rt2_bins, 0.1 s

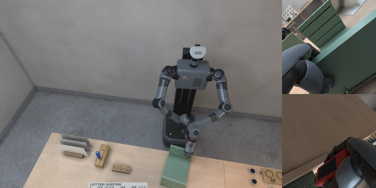R 515 13 35, 98 -21 -4, 16 85 -51, 35, tips 8 21 122, 26 69 125, 6 75 125, -14 67 122. L 664 -20 118, 3 0 -100, -97 23 -3, 9, tips 16 -38 122, 25 -63 124, 6 -64 124, -14 -64 121. Base. Camera 1434 -252 1778, -64 -10 -77, -12 99 -4

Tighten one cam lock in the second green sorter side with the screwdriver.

0 128 128 128 128 128 128 201 128 128 128 128 128 128 128 128 128 128 128 128 128 128 128 128 128 128 255 128 128 128 128 128 128 128 128 128 128 128 128 128 128 128
